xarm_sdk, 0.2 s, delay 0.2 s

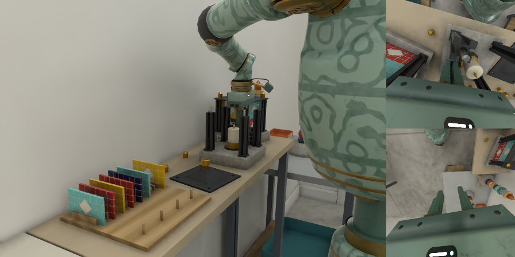R 361 -347 372, 1 0 -100, 78 62 1, 34. L 502 -30 91, -1 -2 -100, -47 88 -1, 5. Base. Camera -383 701 379, 82 -51 -25, -53 -85 0
right.set_servo_cartesian([361.3, -347.3, 371.6, 179.4, 0.4, 128.7])
right.set_gripper_position(266)
left.set_servo_cartesian([501.8, -30.4, 91.2, -179.3, -0.9, -152.1])
left.set_gripper_position(37)
base.move(0.0, 0.0, 0.0)

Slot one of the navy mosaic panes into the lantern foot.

right.set_servo_cartesian([361.1, -347.4, 371.6, 179.4, 0.4, 128.7])
left.set_servo_cartesian([500.8, -30.5, 91.7, -179.0, -1.3, -152.2])
left.set_gripper_position(138)
base.move(0.0, 0.1, 0.0)
